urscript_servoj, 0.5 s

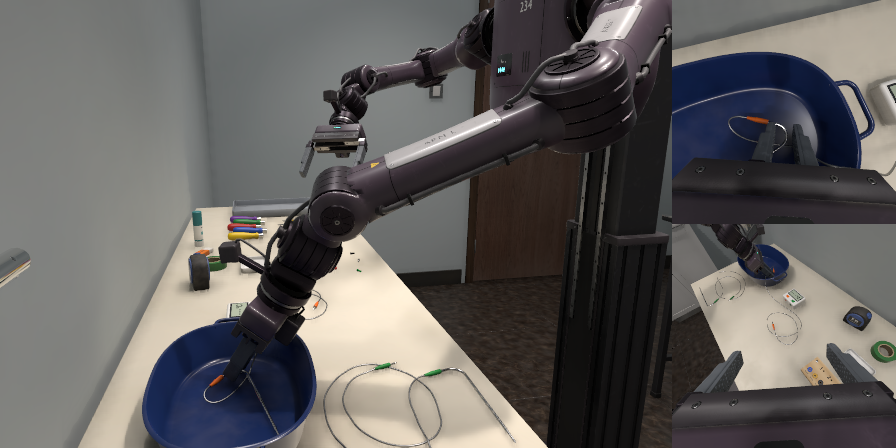R joints 28 81 -43 122 -39 7 -114, 458 -182 232, 36 65 -67, 85 -52 -5, 110. L joints 54 39 -76 60 -34 -11 -107, 657 247 21, 48 -21 -85, -39 -92 0, 22. Torso joints 816. Camera 626 901 374, -16 -96 -23, -99 17 -1
servoj([0.4937, 1.4079, -0.7481, 2.1290, -0.6796, 0.1300, -1.9865]) # right
rq_move(0) # right
servoj([0.9361, 0.6835, -1.3329, 1.0548, -0.6020, -0.1872, -1.8725]) # left
rq_move(204) # left
set_torso([0.816])

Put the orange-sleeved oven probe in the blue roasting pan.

servoj([0.4932, 1.4089, -0.7480, 2.1303, -0.6787, 0.1297, -1.9861]) # right
servoj([0.9681, 0.8356, -1.2838, 1.3034, -0.6916, -0.2506, -1.7860]) # left
rq_move(140) # left
